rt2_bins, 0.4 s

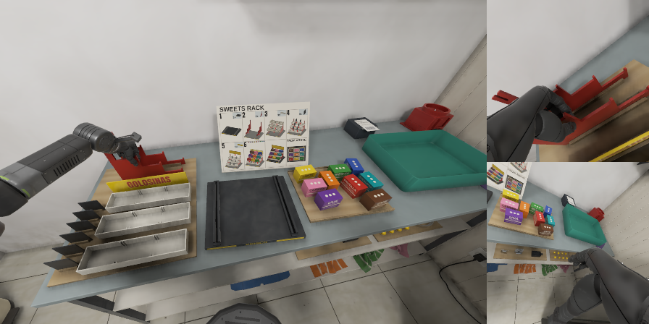R 166 -477 292, 0 0 -100, 95 -30 0, 96, tips 15 -12 123, 21 106 124, 4 106 125, -13 107 122, -28 104 102. L 575 496 116, -1 0 -100, -96 -28 1, 0, tips 15 -39 125, 20 -54 123, 2 -54 122, -10 -41 66, -21 -40 59. Base. Camera 85 8 611, 73 7 -68, 9 -100 0

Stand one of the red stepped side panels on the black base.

0 128 128 128 128 128 128 0 128 128 128 128 128 128 128 128 128 128 128 128 128 128 128 128 128 136 128 128 111 255 128 128 128 128 128 128 128 128 128 128 128 128 128 128 128 128 128 128
